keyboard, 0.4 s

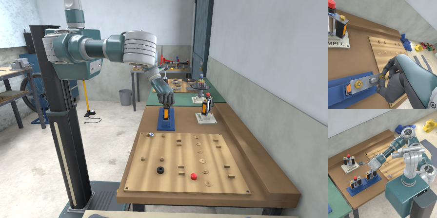R 12 335 843, 1 100 0, 71 0 -70, 1, tips 17 35 106, 18 58 108, 6 44 67, -9 40 59, -21 40 54. Base. Camera 440, 0 38 92, 100 -1 0

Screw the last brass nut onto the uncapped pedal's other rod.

> e2 x1 middle 0 0 -2 ring -1 1 -1 little 0 1 -1
